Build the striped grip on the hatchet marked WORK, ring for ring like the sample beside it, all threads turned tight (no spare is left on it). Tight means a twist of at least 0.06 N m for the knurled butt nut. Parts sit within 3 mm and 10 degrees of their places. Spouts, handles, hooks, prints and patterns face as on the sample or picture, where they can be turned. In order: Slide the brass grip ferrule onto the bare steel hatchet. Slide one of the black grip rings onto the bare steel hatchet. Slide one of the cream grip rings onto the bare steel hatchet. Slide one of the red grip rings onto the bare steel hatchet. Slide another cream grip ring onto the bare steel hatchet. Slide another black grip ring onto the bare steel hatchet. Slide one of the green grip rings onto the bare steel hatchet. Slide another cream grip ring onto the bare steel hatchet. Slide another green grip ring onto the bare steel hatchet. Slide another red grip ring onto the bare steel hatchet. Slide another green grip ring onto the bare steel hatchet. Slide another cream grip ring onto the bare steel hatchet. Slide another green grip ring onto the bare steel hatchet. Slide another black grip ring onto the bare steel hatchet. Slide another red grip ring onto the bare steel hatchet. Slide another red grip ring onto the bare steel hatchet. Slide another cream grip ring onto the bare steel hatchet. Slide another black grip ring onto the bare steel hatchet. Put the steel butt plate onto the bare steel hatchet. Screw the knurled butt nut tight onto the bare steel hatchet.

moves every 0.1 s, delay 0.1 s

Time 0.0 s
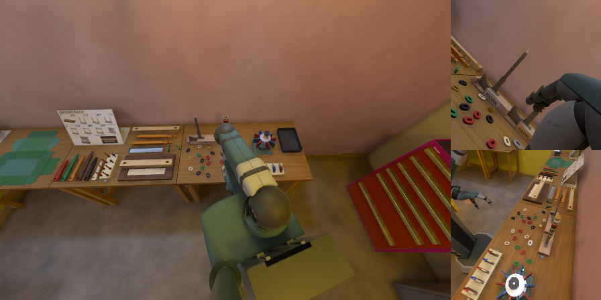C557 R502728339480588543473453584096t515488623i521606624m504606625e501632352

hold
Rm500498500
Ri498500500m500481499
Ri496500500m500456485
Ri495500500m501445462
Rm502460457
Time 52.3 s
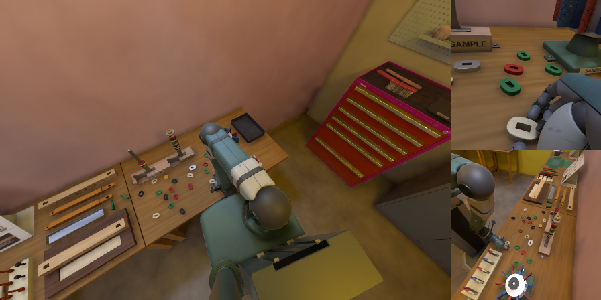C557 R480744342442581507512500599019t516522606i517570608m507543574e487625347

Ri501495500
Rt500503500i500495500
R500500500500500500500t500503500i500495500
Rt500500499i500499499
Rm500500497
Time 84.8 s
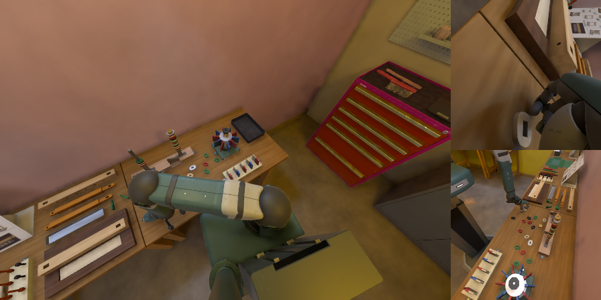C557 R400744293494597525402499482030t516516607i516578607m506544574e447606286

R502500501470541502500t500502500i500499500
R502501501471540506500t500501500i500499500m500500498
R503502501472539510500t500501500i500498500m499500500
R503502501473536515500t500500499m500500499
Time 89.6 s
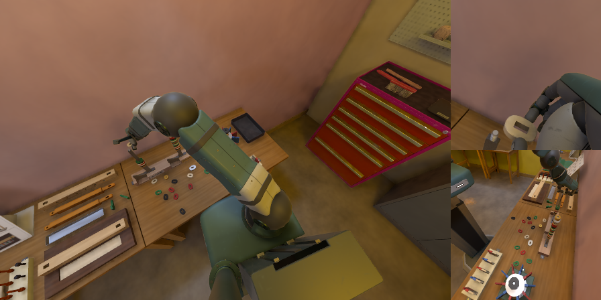C557 R382666364468593482450500587013t517526606i518565608m506544568e474563313

R489503485
R496503495
R500503499
R500503500
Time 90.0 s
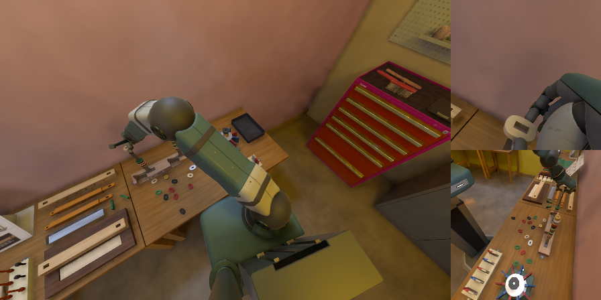C557 R379668360468593480447500585013t517526606i518565608m506544568e472565311

R500505499
R500506500
R500508500
R500510500
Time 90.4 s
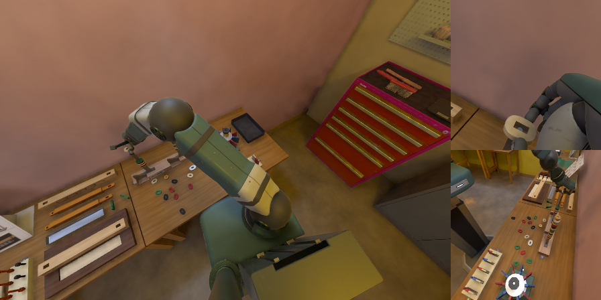C557 R379670359468593480447500585013t517526606i518565608m506544568e471566311

R500511500
R500511500
R501516500499501501500
R501522500499502502500
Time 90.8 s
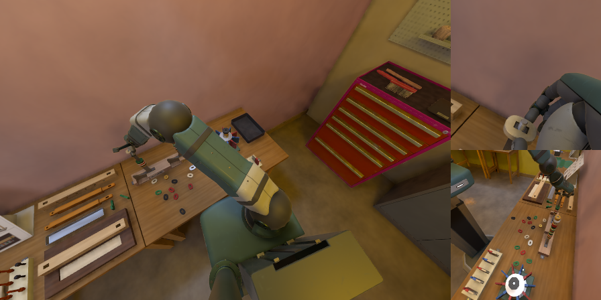C557 R379675359468593480447500585013t517526606i518565608m506544568e469568312

R500529500
R500535500
R500538500
R501537500
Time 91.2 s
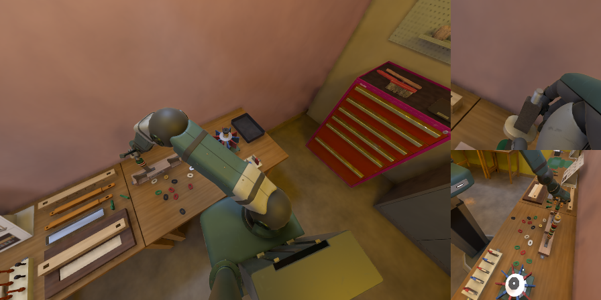C557 R379688359467592480449500586013t517526606i518565608m506544568e466576314

R501528500
R501517500
R500508501
hold
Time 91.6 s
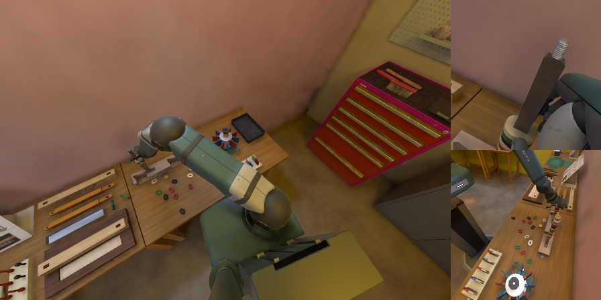C557 R379698359467592480449500586013t517526606i518565608m506544568e463584316

hold
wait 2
R500500500500499499500i500499500
R500499500t500498500i500502500
R502499501501499499500t500499500i500501500
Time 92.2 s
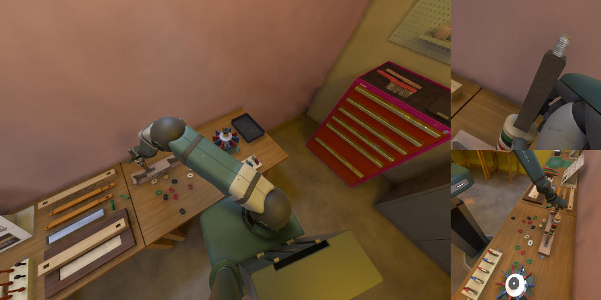C557 R378699359467592480449500586013t517526606i518565608m506544568e463585316

R512498507500502500500t500497500i500503500
R522499510499505502500t499495501i499505500
R524512496498506504500t499495500i499509500m500500503
R522529477497504505500m500500504
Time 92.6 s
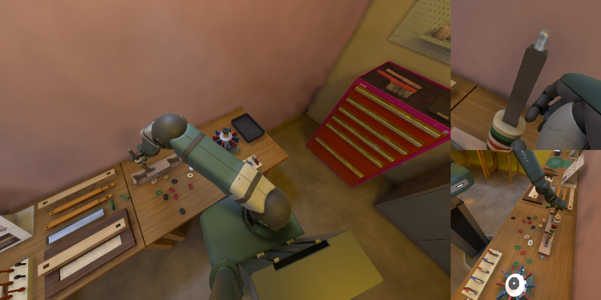C557 R383698362466592481451500587018t517522607i517568608m506544568e465583318

R518541463497502505500m500500505
R515545457497501506500
R514547454496500506500
R514546454496500506500m500500501
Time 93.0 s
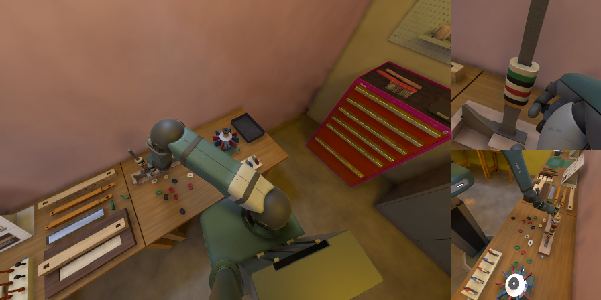C557 R391713348458588479454500589025t517519606i516575608m506543573e461589316

R513545455497499507500
R513543457497499506500
R510535465497499505500
R507525475498499504500
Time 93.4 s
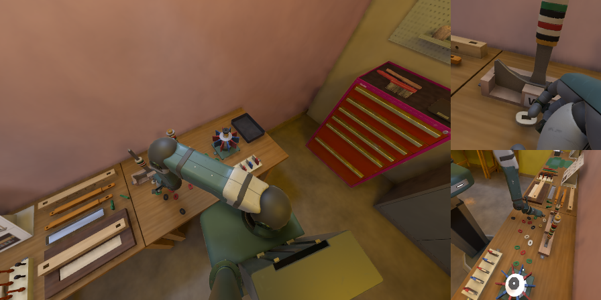C557 R395730332451584475454500589025t517519606i516575608m506543574e455604311

R504513486
hold
R500500499
hold
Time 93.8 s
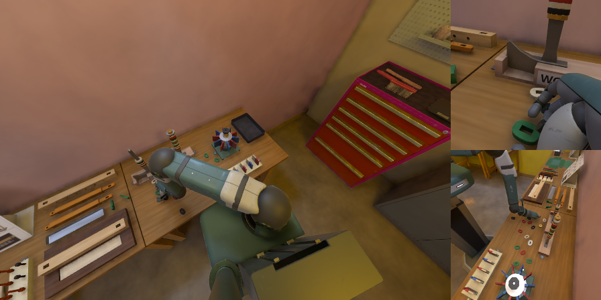C557 R398739322448581472453500588025t517519606i516575608m506543574e453611308

R499500501i500499499
R497503505499502502500t500502500i500497499m500500499
R495507509498504504500i500498500m500500501
R495509509498504504500i500498500m500500499
R497510505t500503500i500496500m500500501
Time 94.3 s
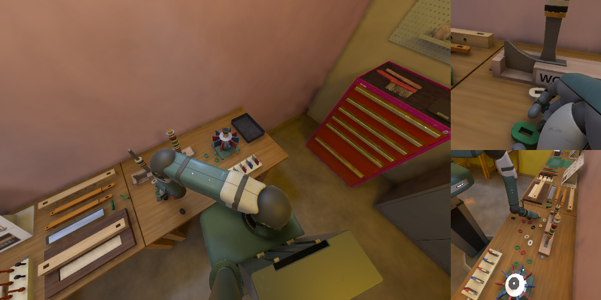C557 R396740324445579472455500589023t517520606i517573607m506543574e453614309

R499509502499501501500i500495500
R500508501t501504500i501495500
Ri501495500
Rt501503500i501495500
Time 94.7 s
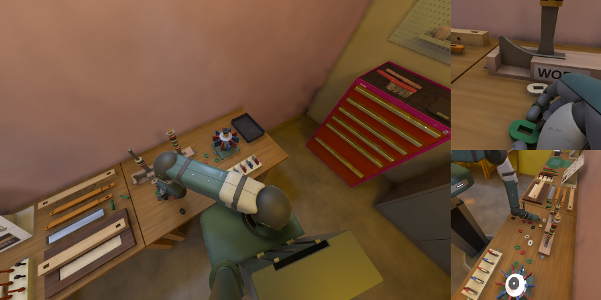C557 R395744326443577473457500590017t517524606i517568608m506543575e453619309

Rt500503500i500495500
Rt500499500i500499500m500500499
Rt500500499i500499499m500500497
hold
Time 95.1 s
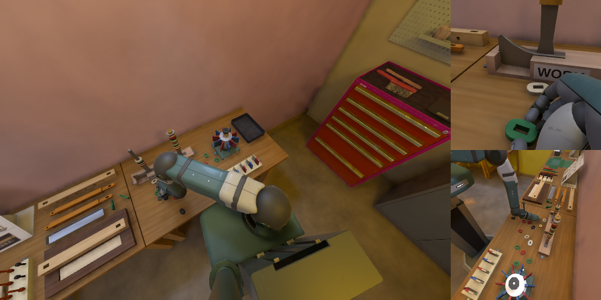C557 R395744326443577473457500590014t517525607i518565608m506543574e453619309

R500500500501499499500t500503499i500497499m500500497
R500500500503496495500m500500497
R500500500506492490500m500500497
R499500500510486484500
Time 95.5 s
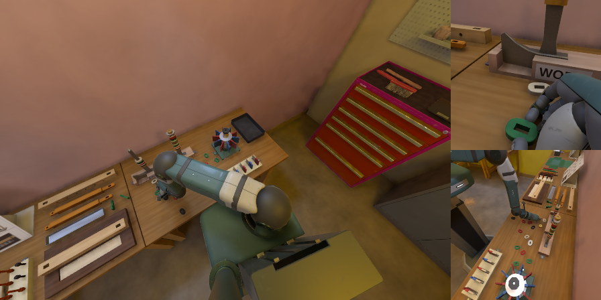C557 R396745326448581473454500589013t518526606i517565608m506544570e453618309

R499501500513481481500
R499501500514478481500
R500501500514477484500
R499501500512481489500
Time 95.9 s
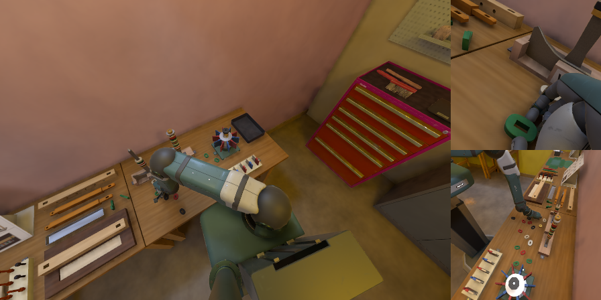C557 R396745326474594478434500575012t518527606i518565608m506543569e453612309

R499499500508487493500
R500489500504493496500
R499476502501498499500
R497460506499502501500
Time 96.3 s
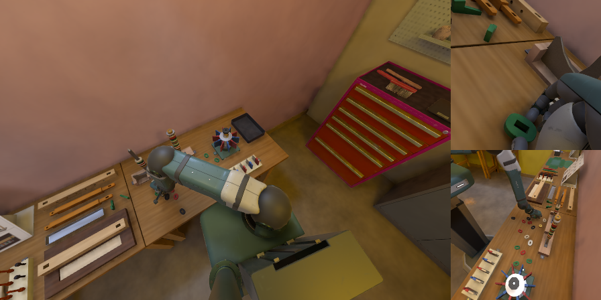C557 R397742326490599486420500559012t518527606i517565608m506543569e453609308

R496450511498505501500
R495445514498505501500
R494444514498505502500
R494443514498505502500
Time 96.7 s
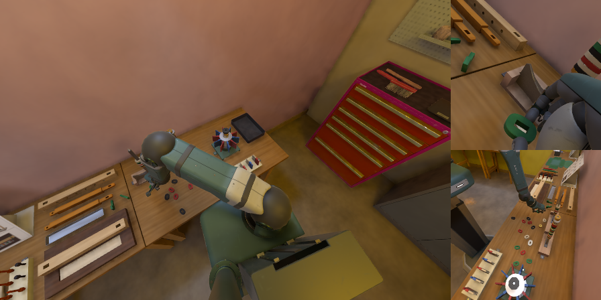C557 R395721331487598485423500564012t518527606i517565608m506543569e456592309

R494443515498505501500
R494443515498505501500
R494443515498505502500
R494443515498505502500
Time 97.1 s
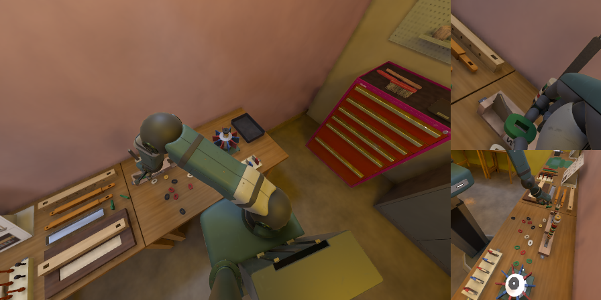C557 R392697337483597483429500570012t518527606i517565608m506543569e464573308

R494444516498505501500
R491447522498506501500
R488453530498507502500
R484467538498508502500
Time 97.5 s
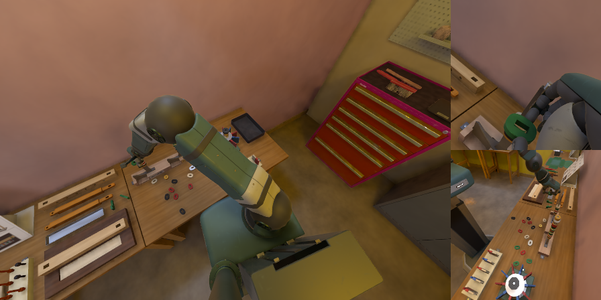C557 R389674345479596482435500576012t518527606i517565608m506543569e472560306

R482481544498508502500
R484492539499507502500
R489498529500505502500
R496500515500502501500
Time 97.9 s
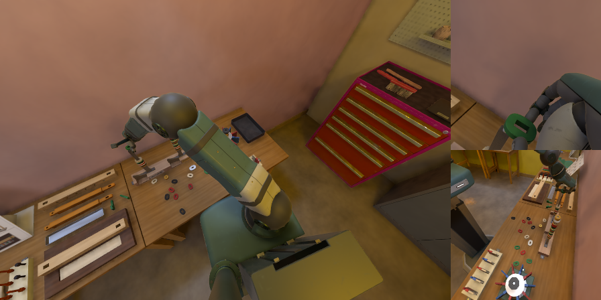C558 R382666361475595482443501582012t518527606i517565608m506543569e473562310

R500500506
hold
hold
R496501491500498500500
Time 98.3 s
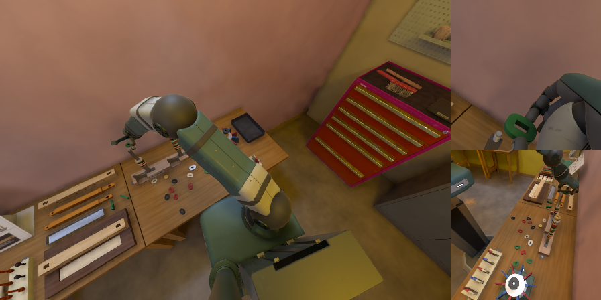C557 R381666364474595482444500583012t518527606i517565608m506543569e473565312

R492503483500497500500
R494503486
R498503495
R500503500
